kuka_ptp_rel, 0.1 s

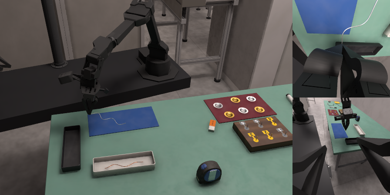R joints 53 -49 148 35 15 120, 214 -213 231, 43 82 -37, 88 -30 36, 66. L joints 52 28 74 3 62 -59, 389 36 86, 13 -25 -96, 93 -30 21, 0. Camera 1199 -75 717, -75 32 -58, 38 92 1

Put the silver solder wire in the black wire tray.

L: PTP_REL {A1 0.00, A2 1.04, A3 -1.49, A4 0.98, A5 -0.01, A6 -4.46}
